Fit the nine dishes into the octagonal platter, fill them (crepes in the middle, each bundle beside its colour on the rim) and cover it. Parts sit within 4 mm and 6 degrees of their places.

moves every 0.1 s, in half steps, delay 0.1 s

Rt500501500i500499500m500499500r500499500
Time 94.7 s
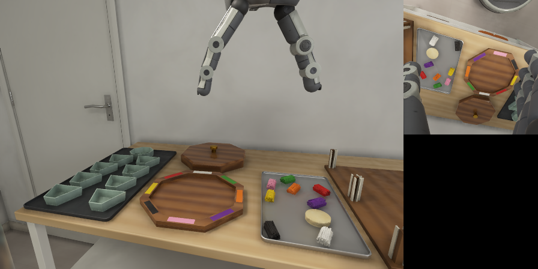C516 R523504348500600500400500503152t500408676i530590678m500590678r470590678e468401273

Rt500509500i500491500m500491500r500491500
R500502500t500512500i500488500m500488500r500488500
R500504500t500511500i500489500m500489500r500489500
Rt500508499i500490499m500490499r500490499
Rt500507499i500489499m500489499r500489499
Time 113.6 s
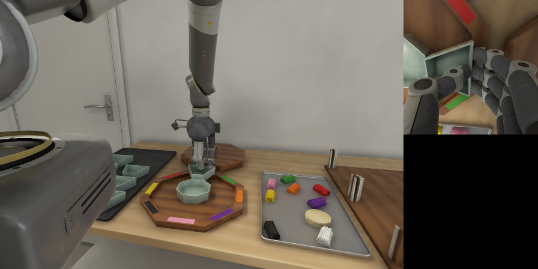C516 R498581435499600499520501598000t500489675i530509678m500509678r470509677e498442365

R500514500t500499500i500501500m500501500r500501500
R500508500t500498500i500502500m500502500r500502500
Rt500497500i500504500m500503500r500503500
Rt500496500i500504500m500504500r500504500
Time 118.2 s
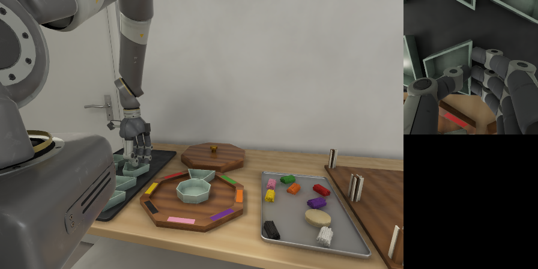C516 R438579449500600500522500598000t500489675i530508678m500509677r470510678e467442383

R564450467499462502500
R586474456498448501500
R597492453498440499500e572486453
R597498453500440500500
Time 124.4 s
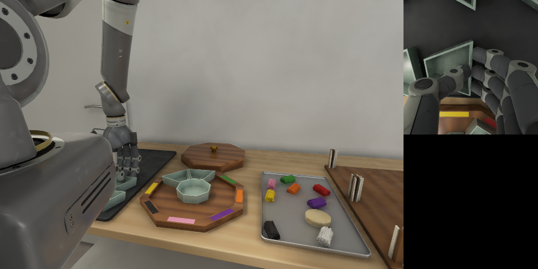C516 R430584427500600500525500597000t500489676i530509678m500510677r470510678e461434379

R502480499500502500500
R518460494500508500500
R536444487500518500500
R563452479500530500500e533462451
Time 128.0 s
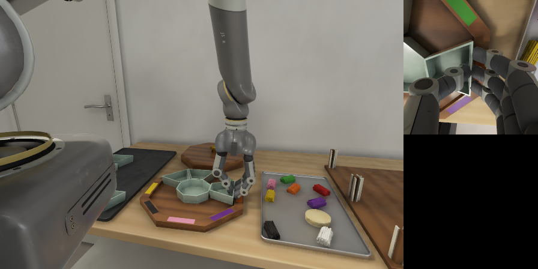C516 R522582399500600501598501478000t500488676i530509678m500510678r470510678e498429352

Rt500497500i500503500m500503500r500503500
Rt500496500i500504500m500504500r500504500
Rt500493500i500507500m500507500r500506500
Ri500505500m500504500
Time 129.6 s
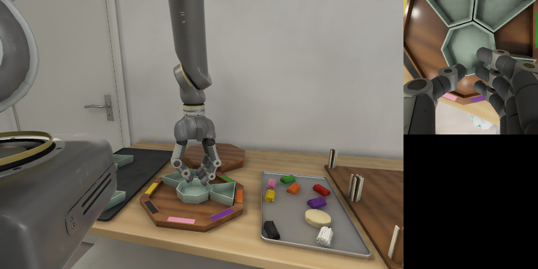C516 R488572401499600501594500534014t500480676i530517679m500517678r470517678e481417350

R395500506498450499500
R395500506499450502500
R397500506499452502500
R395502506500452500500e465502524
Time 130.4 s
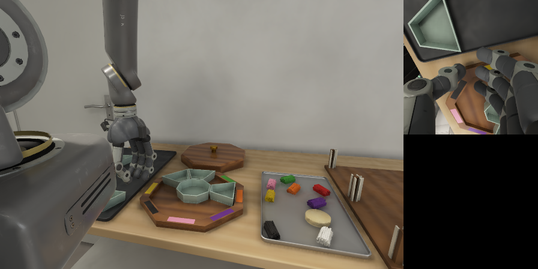C516 R441573403500600500543500590014t500480676i530517679m500517678r470517678e462417361

R433516503499468502500
R465516501500482500500
R487508501
hold
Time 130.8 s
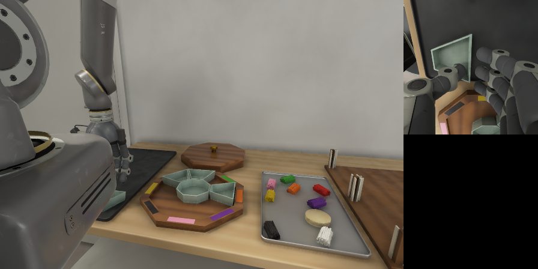C516 R428576404500600500523500597014t500480676i530517679m500517678r470517678e457420366

hold
hold
R502512501
R502522499
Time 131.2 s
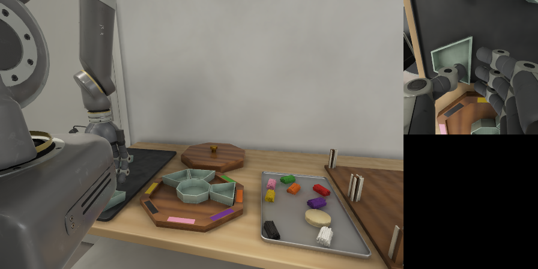C516 R428576404500600500524500597014t500480676i530517679m500517678r470517678e457421367

R500530500
R500532500t500505500i500495500m500496501r500496500
R500526500t500506500i500494500r500495500
R499514502m500495500r500495500
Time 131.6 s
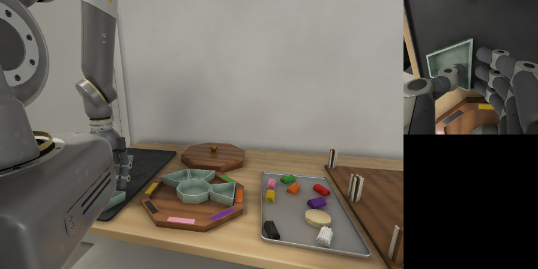C516 R429583404500600500524500597011t500482676i530515679m500516678r470516678e455424372

Rt500506500i500494500m500494500r500494500
Rt500506500i500494500m500494500r500495500
Rt500506500m500494500r500495500
Rt500510495i500495497m500496497r500495497
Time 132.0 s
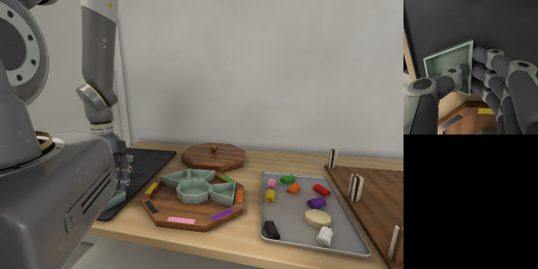C516 R429584404500600500524500597000t500487677i530510679m500510679r470511679e455425372

Rt500519489i500490494m500491495r500490495
Rt500527483i500485492m500487492r500486492
Rt500526485
Rm500486494r500485494
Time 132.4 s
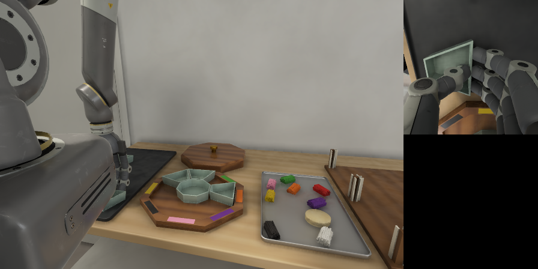C516 R429584404500600500524500597000t500489675i530509678m500509677r470510677e455425372

R500498500i500485493r500486494
R500490500e514496493
R504478499e520488485
R524458504500504500500
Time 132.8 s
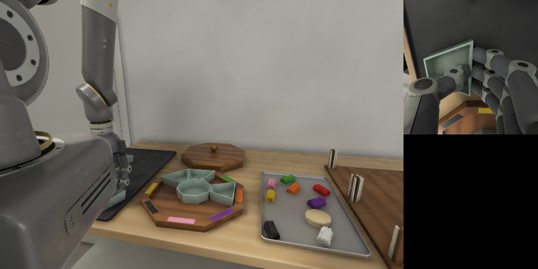C516 R429582404500600500524500597000t500489675i530509678m500509677r470510678e457424370

R543444509499510502500
R573452513499518502500
R597472517500524500500
R606486521500526500500
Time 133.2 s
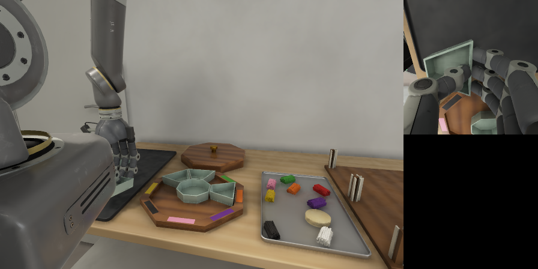C516 R441572406500600500534500594000t500489675i530509678m500509677r470510678e467418361

R608492524498526499500
R608496522498526499500
R608500522500526500500e553514485
R606500521500526500500e553518485
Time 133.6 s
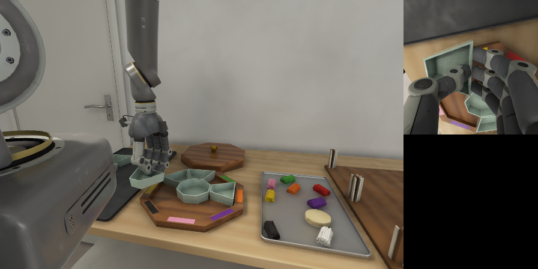C516 R465571411499600500552500585000t500489675i530509678m500509677r470510678e479420357

R607500519500526500500e549518488
R606498521500526500500e544518491
R606500521501526498500e541522492
R606502521501526498500e541524494
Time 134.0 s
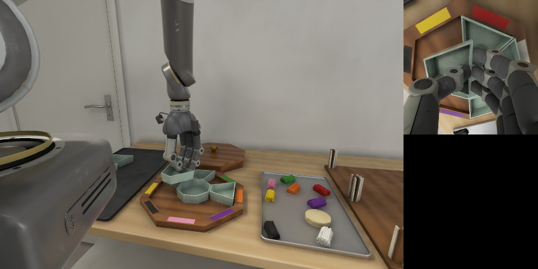C516 R489571416499600500568501573000t500489675i530509678m500509677r470510678e489425355

R606502521500526500500e540526498
R602502520500524500500e537528501
R593506518501522498500e532528502
R563508512502516499500e522522502
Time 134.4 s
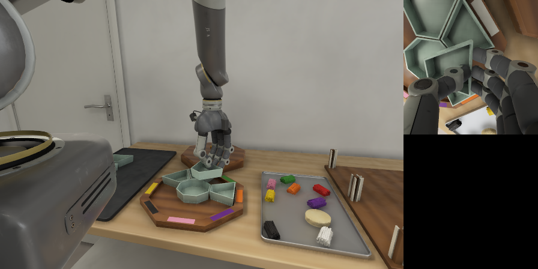C516 R512572421499600500581501559000t500489675i530509678m500509677r470510678e498432355

R531506506502508499500
R512502503
hold
R500500500500500500500
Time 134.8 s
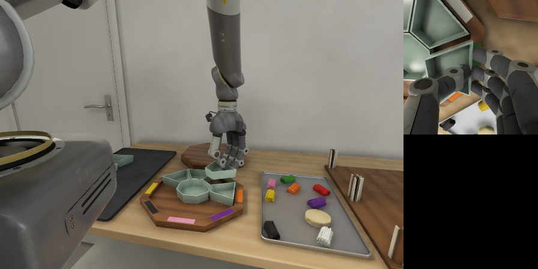C516 R519573422499600501584500554000t500489675i530509678m500509677r470510678e500433355

hold
R498500499
R498508499
R498516499
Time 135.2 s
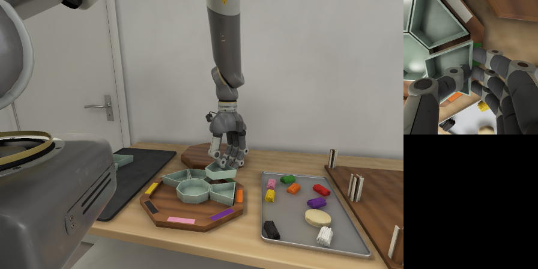C516 R518574422499600501584500554000t500489675i530509678m500509677r470510678e500434355

R496522499
R494526498
R495528497
R497528497t500520490i500488495m500490496r500489495
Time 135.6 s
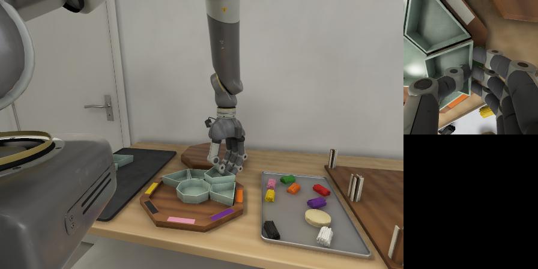C516 R517579422499600500584501554000t500489675i530509678m500509677r470510678e501437358

R499522498t500507497i500496499m500497499r500496499
R500514500t500499500i500501500m500501500r500501500
R500506500t500498500i500502500m500502500r500502500
Rt500497500i500503500m500503500r500503500
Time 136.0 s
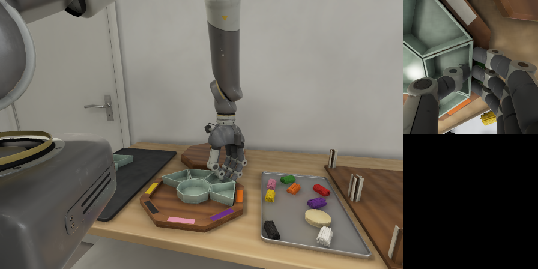C516 R517583421499600500584501554001t500487676i530511678m500511678r470511678e501439359

Rt500496500i500504500m500504500r500504500
Rt500494500i500506500m500506500r500506500
hold
hold
R496482501
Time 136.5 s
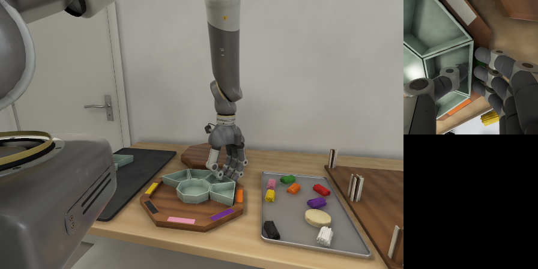C516 R517583421499600500584500554012t500482676i530516678m500517678r470517678e501439359

R488466505501498498500
R459464522501490498500
R427470541500484500500
R413480550500482500500e469494525
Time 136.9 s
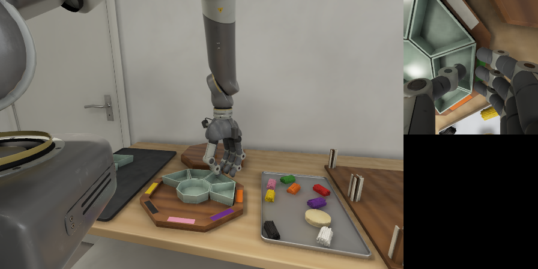C516 R511577425500600501581500558014t500481676i530517678m500517678r470518678e496434360

R408488551500480500500
R408494551500480500500
R408496553500480500500
R406496552500480500500
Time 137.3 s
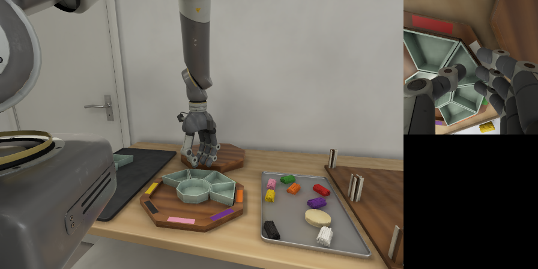C516 R491574436500600501572500570014t500481676i530517678m500517678r470518678e487435367

R408498551500478500500
R408500551500478500500
R408500551500480500500e466524537
R408500551500480500500
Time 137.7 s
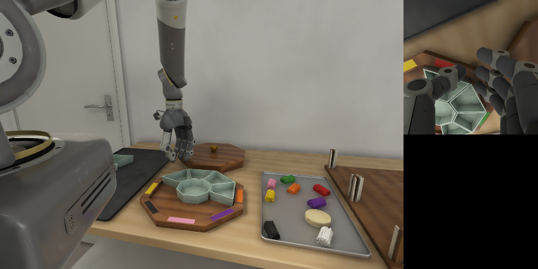C516 R470574448500600500559500581014t500481676i530517678m500517678r470518678e478438376

R408500551500480500500
R408498553500480500500
R408500551500480500500
R408502551502480501500
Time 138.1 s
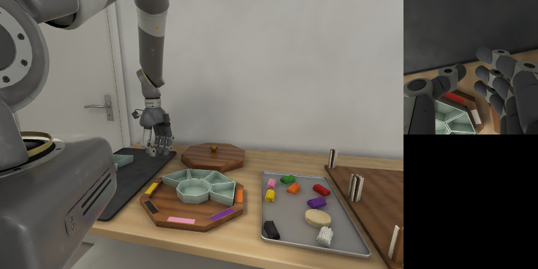C516 R450574459500600500546500589014t500481676i530517678m500517678r470518678e468445385

R408502551502480501500
R406502550500480500500e452542535
R408502551500480500500
R411504549502480501500
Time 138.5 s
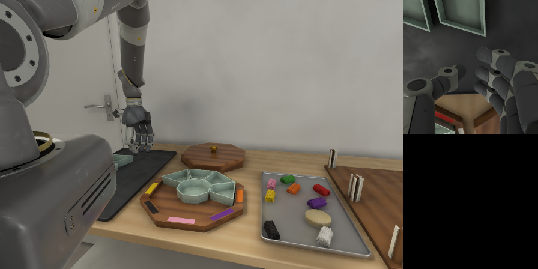C516 R429574470500600499532501595014t500480676i530517678m500517678r470518678e456454393

R416506546502482501500
R440506534500486500500
R468508521502492501500
R490504508
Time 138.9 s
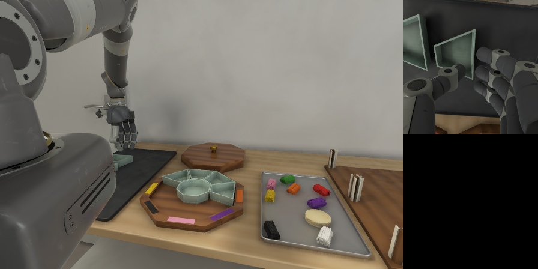C516 R413576479500600499520501598014t500480676i530517678m500517678r470518678e446463397

R498500501
R500498500500500500500
hold
hold
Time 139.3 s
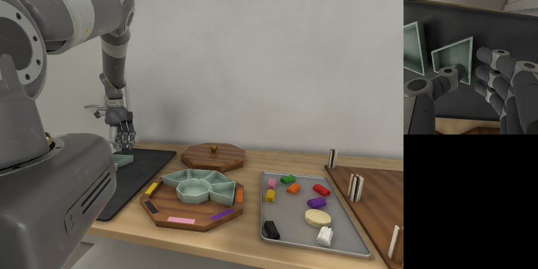C516 R412576479500600500519500598014t500480676i530517678m500517678r470518678e446463397

R500510500
R500522500
R500532500
R500534500t500504500i500495500m500496500r500496500
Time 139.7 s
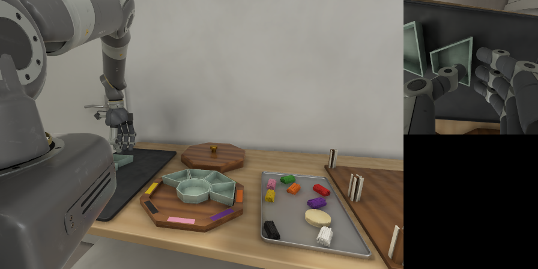C516 R412579479500600500519500598014t500480676i530517678m500517678r470518678e445466398

R500524500t500505500m500495500
R500512500i500494500r500496500
Rt500505500i500494500m500495500r500495500
R500502500t500505500i500494500m500495500
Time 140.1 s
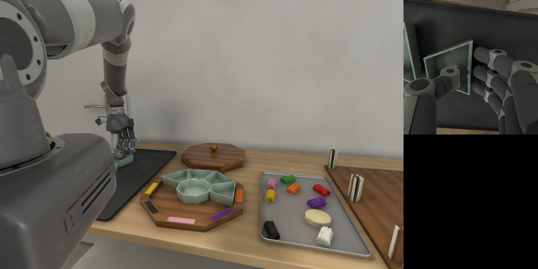C516 R412584479500600500519500598005t500485676i530512678m500513678r470514678e445468399

Rt500505500m500495500r500496500
Rt500499500i500499499m500495500r500495500
Rt500505498i500496498m500498499r500498499
Rt500516492i500491495m500493496r500493496
Rt500526486i500486494m500489494r500489494
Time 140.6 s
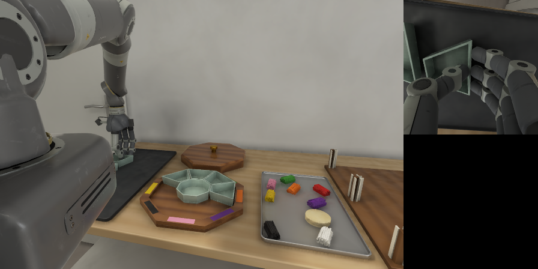C516 R412584479500600500519500598000t500486676i530509678m500509678r470510678e445468399

Rt500528484i500485493m500487493r500487494
R500498500t500526486
R500490500m500487494
R502478499500498500500
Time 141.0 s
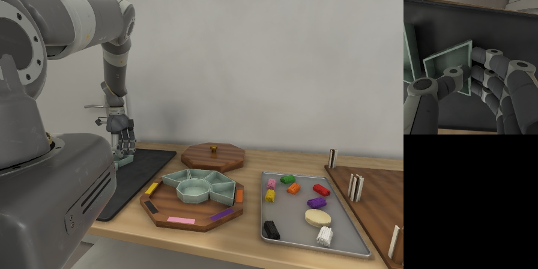C516 R412583479500600500519500598000t500489675i530508678m500509677r470510677e445468399

R506454491500492500500
R512434476500484500500e530444479
R528442449500466500500e547428469
R545466423498446499500e562426460
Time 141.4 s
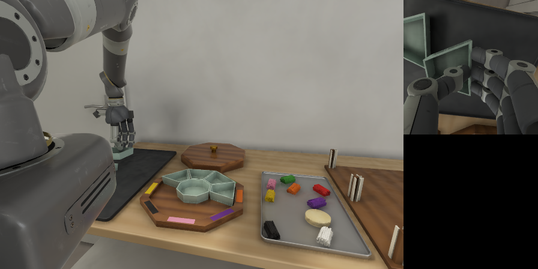C516 R416572474500600501505499600000t500489675i530508678m500509677r470510677e451456394

R552482412498436501500e567432455
R550488410498436501500e563440454
R550492410498436499500e560448453
R550496410498434499500
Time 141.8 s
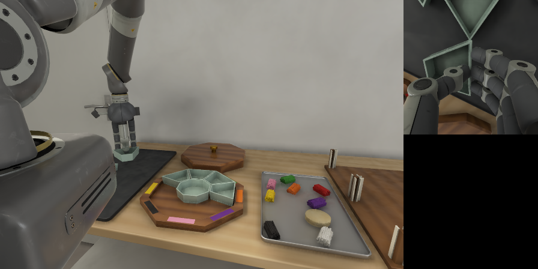C516 R427569454500600501457499590000t500489675i530508678m500509677r470510677e466442384

R551498408498436499500
R552500410498436499500
R550500410498436499500
R550500410498436499500
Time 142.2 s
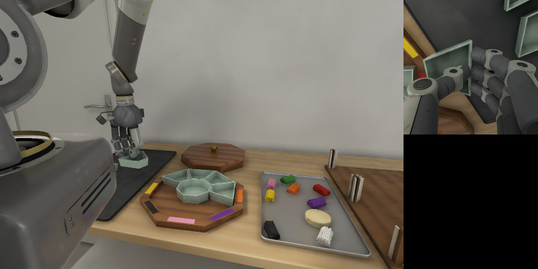C516 R438569434500600501418499558000t500489675i530508678m500509677r470510677e476432372

R550498410498436499500e547474444
R552500410498434499500
R552502410498436499500
R550502412498436499500
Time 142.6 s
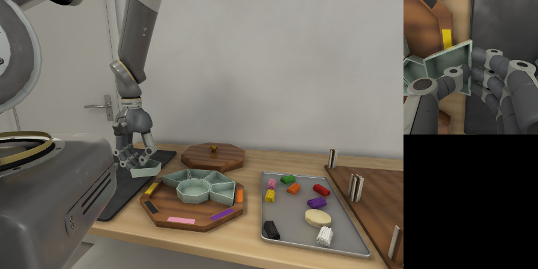C516 R450569414500600501401500511000t500489675i530508678m500509677r470510677e486426358

R550502412498436499500
R550506412499436498500
R547510415499440498500e527486445
R542512424498446499500e527492451
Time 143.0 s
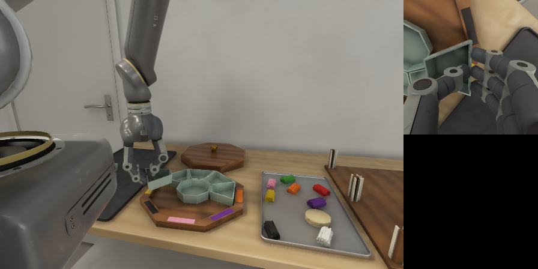C516 R461570394501600501407501463000t500489675i530508678m500509677r470510677e492421345

R530512450498464499500e517496473
R515512475498482499500e508500494
R503508490e501502502
R501502498500498500500
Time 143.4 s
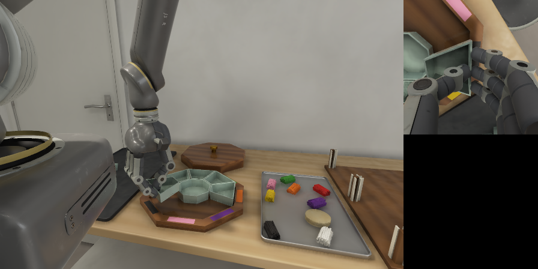C516 R465573387500600500415500447000t500489675i530508678m500509677r470510677e495421342

hold
hold
R499508502499502498500
R501518502497504497500
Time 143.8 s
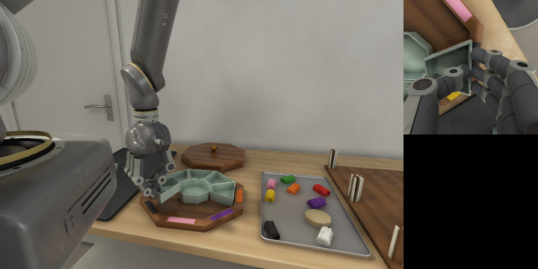C516 R465573387501600500415501447000t500489675i530508678m500509677r470510677e495421343

R505524503
R507526504
R503526503
R503526503t500520490i500490496m500490496r500490496
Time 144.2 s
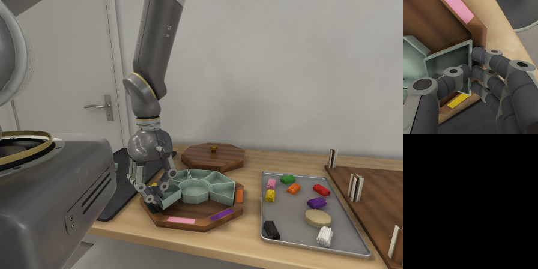C516 R466579388501600499415500448000t500489675i530508678m500509677r470510677e496425348

R502522501t500507497i500496499m500496499r500496499
R502514501t500499500i500501500m500501500r500501500
R500506500t500498500i500502500m500502500r500502500
R498502499t500497500i500503500m500503500r500503500
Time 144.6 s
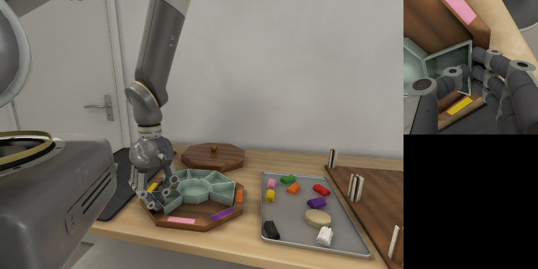C516 R466583388501600499415500448001t500487676i530510678m500510678r470511678e497428351

Rt500496500i500504500m500504500r500504500
Rt500494500i500507500m500506500r500506500
Rr500504500
Rt500497500
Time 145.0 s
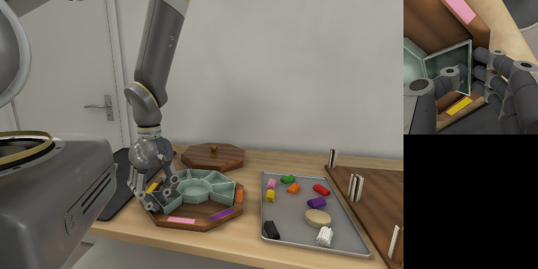C516 R466583388501600499415501448011t500482676i530515678m500515678r470516677e496428351

R500498500
R497484505500504500500i500501500
R488470513500512500500m500501500r500501500
R471466534500532500500
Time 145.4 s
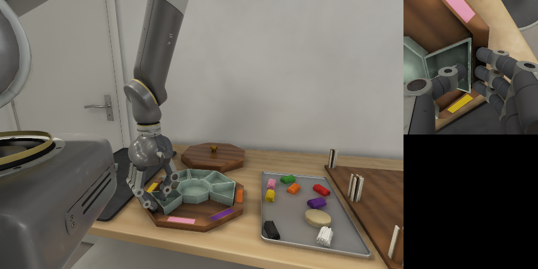C516 R465580389501600499413501451013t500481676i530517678m500517678r470517678e495426350

R453470556500552500500e479498519
R441478567500562500500e476508535
R439486567500566500500
R439492567502566501500
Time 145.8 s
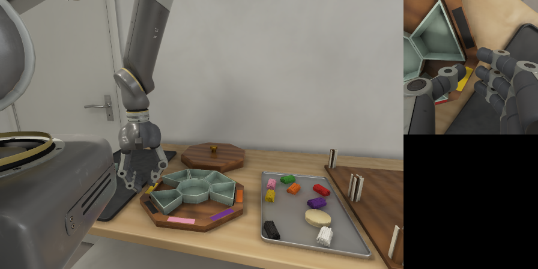C516 R453574402501600499400501495014t500481676i530517678m500518678r470517678e489426357

R439496569502564501500
R441498567500564500500
R441498567502566501500
R439498567502566501500
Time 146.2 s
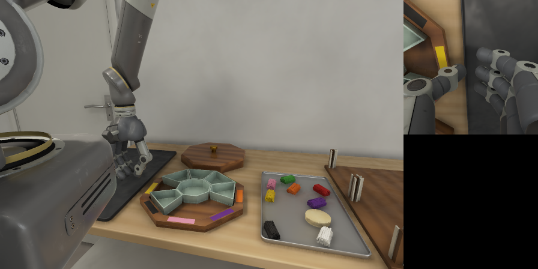C516 R440574418501600499410501544014t500481676i530517678m500518678r470517678e480430368

R439500567502564501500e461526546
R441500569502564501500
R443500568502564501500
R439500567502564501500
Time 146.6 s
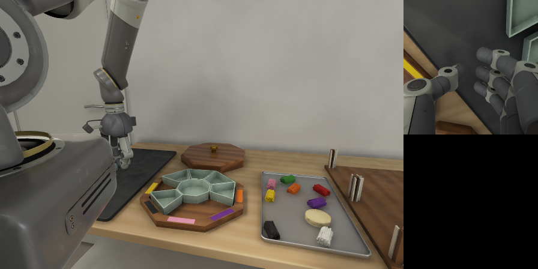C516 R426574433500600499442501582014t500481676i530517678m500518678r470517678e470436378

R439500567502564501500
R441500567502566501500
R441502567502566501500
R442504566502564501500
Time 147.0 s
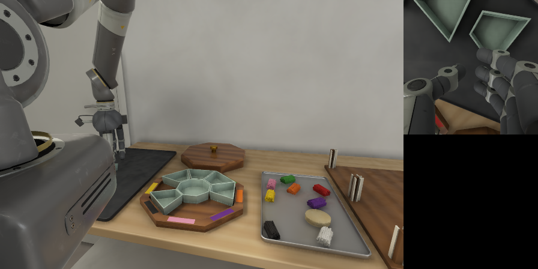C516 R413574448500600499490501599014t500481676i530517678m500518678r470517678e457442386

R445506562502558501500e451540531
R459506545502542501500
R477508525502526501500
R491504512502512501500
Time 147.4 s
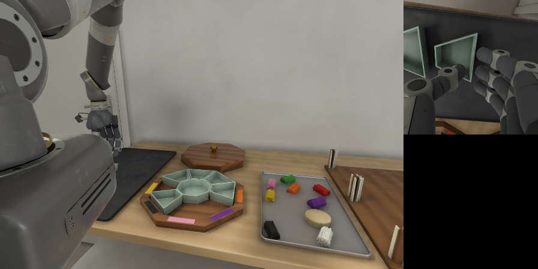C516 R404576458500600499523501597014t500481676i530517678m500518678r470517678e448449391

hold
hold
hold
R501510498
